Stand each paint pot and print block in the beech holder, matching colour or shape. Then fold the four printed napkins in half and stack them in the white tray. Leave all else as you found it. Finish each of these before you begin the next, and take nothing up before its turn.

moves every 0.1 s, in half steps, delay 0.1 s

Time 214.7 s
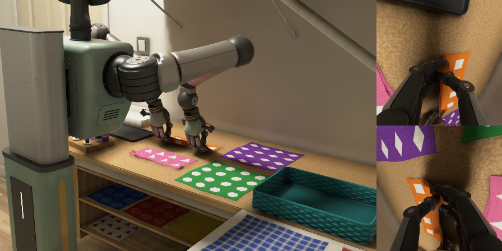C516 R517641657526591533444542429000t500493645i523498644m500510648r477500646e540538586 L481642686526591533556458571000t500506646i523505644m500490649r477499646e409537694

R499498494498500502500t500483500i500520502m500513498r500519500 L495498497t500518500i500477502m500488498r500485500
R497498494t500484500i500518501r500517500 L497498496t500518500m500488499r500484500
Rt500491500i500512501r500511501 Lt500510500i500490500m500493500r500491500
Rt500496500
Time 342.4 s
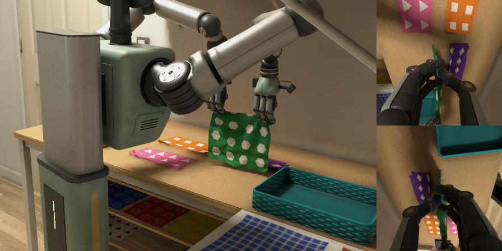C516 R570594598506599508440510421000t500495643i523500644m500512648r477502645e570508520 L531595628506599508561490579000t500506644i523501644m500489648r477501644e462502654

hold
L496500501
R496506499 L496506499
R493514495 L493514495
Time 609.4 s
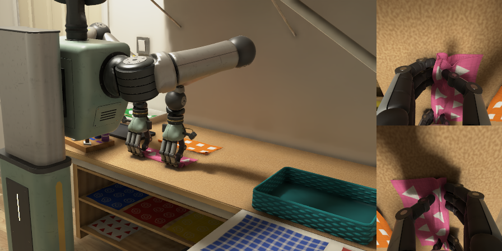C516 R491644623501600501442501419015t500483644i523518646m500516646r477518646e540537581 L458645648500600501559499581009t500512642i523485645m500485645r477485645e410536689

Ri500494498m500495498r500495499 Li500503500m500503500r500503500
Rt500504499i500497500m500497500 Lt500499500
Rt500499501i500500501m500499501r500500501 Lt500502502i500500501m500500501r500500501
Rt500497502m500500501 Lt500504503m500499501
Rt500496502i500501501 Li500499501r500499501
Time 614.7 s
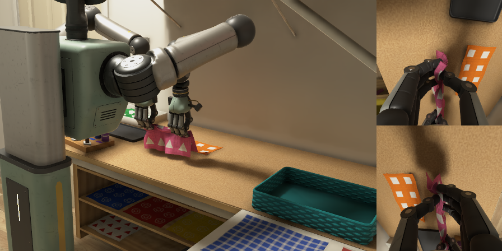C516 R498619635508599510440513421000t500493642i523504644m500511647r477508645e538522576 L465620660508599510560487579000t500506643i523498644m500488647r477496645e402520687

R517468534507504495500e482468505 L518468538507502495500
R517468536507502493500 L518470538507502495500
R517470536507502493500 L518472538507502495500
R517470536507502495500 L520470540509502493500
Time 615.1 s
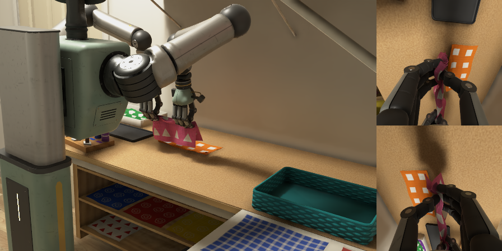C516 R503612643513598515439520423000t500493642i523504644m500511647r477508645e534514577 L470613668512598515561481577000t500506643i523498644m500488647r477496645e400516687

R517472536507502495500 L518472540507504493500
R516474538507502495500 L518474542507504495500
R514480540507504495500 L516480544507502495500
R512484543507504493500 L514484544505502495500e490496499
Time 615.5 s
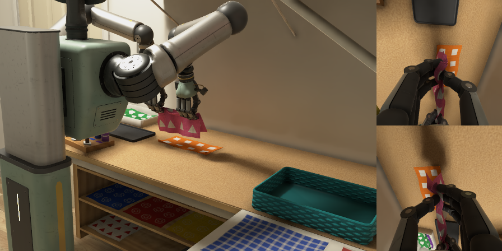C516 R506606652516597520439526425000t500493642i523504644m500511647r477508645e532512578 L474607678517597520562474574000t500506643i523498644m500488647r477496645e397514687

R512488543505502493500 L515488546505502495500
R512490543505502495500 L515488548505502495500
R513490545506504497500 L513490549505502495500
R511490545505504495500e478498527 L513490549505504495500
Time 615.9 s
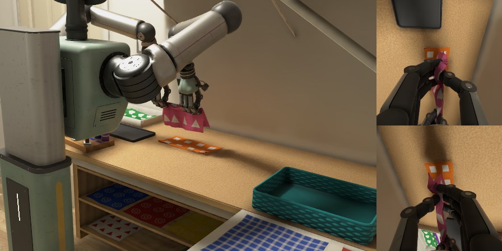C516 R509604662521595523438531428000t500493642i523504644m500511647r477508645e529512583 L478605689520595524562469572000t500506643i523498644m500488647r477496645e395514687

R510490543505502495500 L513490547505504495500
R510488541505502495500 L512490543505502495500
R509492535505502495500 L511490537505502495500
R508494525 L508492529
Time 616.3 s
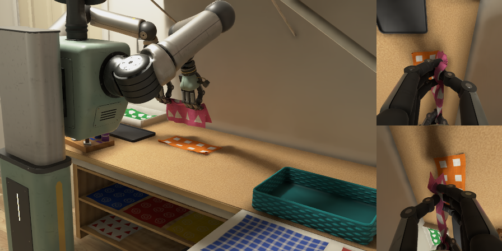C516 R512602672524593526438536430000t500493642i523504644m500511647r477508645e524512589 L481603700524593526562464569000t500506643i523498644m500488647r477496645e393515688

R504494516 L505494520502500498500
R503496506502502500500 L503496508
hold
hold
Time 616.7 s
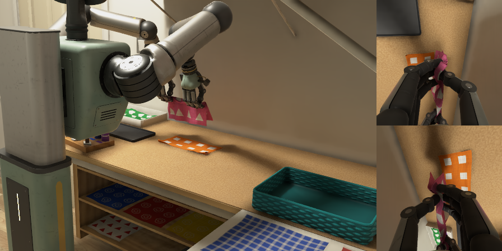C516 R513601676525593527437537431000t500493642i523504644m500511647r477508645e522513591 L482602704525593527562463569000t500506643i523498644m500488647r477496645e393516688

hold
R500498498
hold
hold
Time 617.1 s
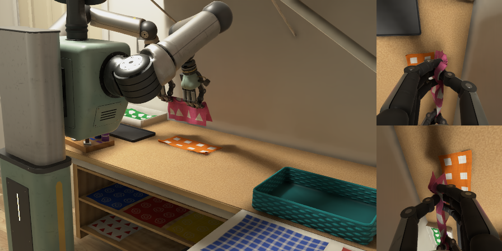C516 R513601676525593527437537432000t500493642i523504644m500511647r477508645e522513591 L482602704525593527562463569000t500506643i523498644m500488647r477496645e393516688

hold
hold
L499498496
R501498496
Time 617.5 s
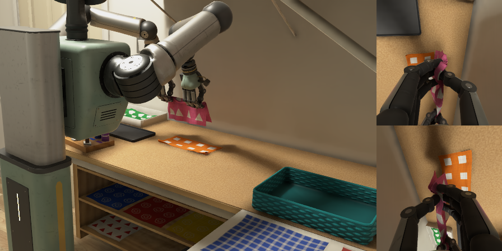C516 R513601676525593527437537432000t500493642i523504644m500511647r477508645e522513591 L482602704525593527562463569000t500506643i523498644m500488647r477496645e393516688

hold
hold
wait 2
Lt500493497i500495501m500508497r500495501
hold
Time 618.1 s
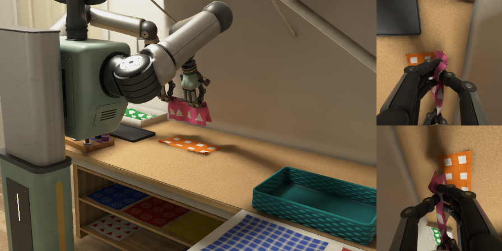C516 R513601675525593527437537432000t500493642i523504644m500511647r477508645e522513591 L482602704525593527562463569000t500506643i523498645m500488647r477496645e393516688

Li500495501r500495501
Li500495501r500495501
Li500495501
Li500495501m500508497
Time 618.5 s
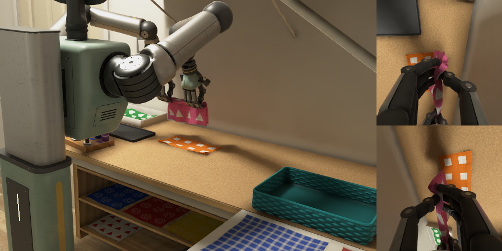C516 R513601675525593527437537432000t500493642i523504644m500511647r477508645e522513591 L482602704525593527562463569000t500506643i523491646m500488647r477489646e393516688

hold
hold
hold
Rt500499502i500506502m500497500r500504502
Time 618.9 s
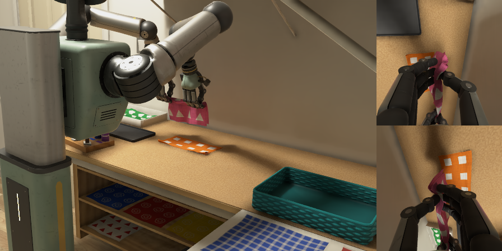C516 R513601675525593527437537432000t500493642i523504644m500511647r477508645e522513591 L482602704525593527562463569000t500506643i523487647m500488647r477488647e393516688

Rt500508497m500492497r500505502
Ri500506502
Ri500505501
Rm500492497
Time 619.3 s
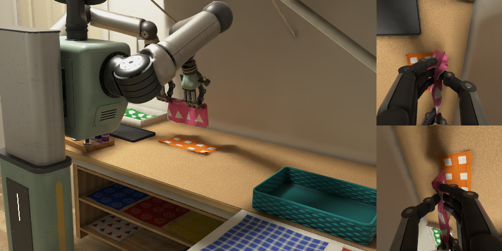C516 R513601675525593527437537432000t500494643i523510646m500511647r477512646e522513591 L482602704525593527562463569000t500506643i523487647m500488647r477488647e393516688

Rm500492497
hold
hold
hold
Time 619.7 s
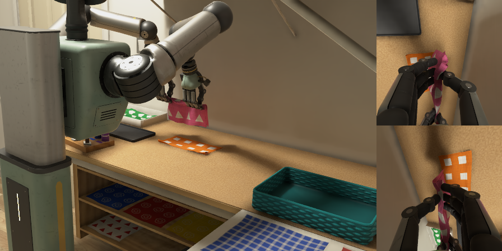C516 R513601675525593527437537432000t500494643i523513647m500511647r477512646e522513591 L482602704525593527562463569000t500506643i523487647m500488647r477488647e393516688

hold
B501504501
B503512503
B506523505
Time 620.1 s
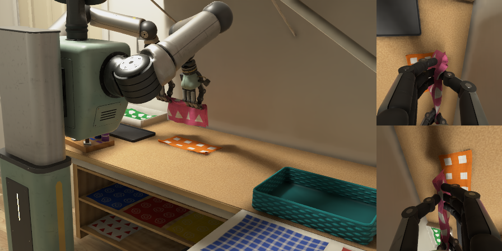C516 R512601676525593528437537431000t500494643i523513647m500511647r477512646e522513591 L481602704525593528562463569000t500506643i523487647m500488647r477488647e392516689

B509533507
B511542509
B513550511
B514557513
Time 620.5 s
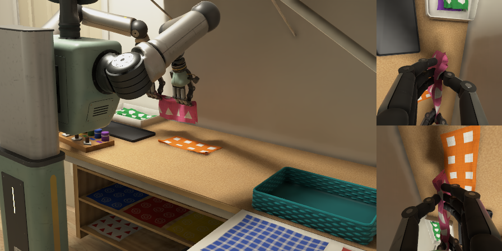C516 R500601692524593528439537430000t500494643i523513647m500511647r477512646e513513605 L468602719524593528560463571000t500506643i523487647m500488647r477488647e381516699

B515560514
B515563514
B515563514
B516563514
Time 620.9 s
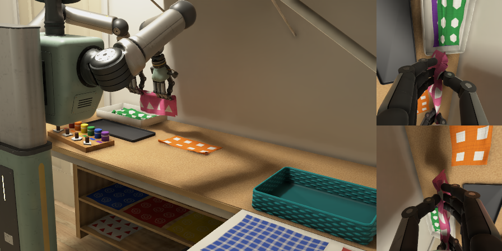C516 R477601718523593529442537427000t500494643i523513647m500511647r477512646e495513630 L444602744523593529557463573000t500506643i523487647m500488647r477488647e359516719

B515559514
R500498498 B513554513
B512547511
B510539509
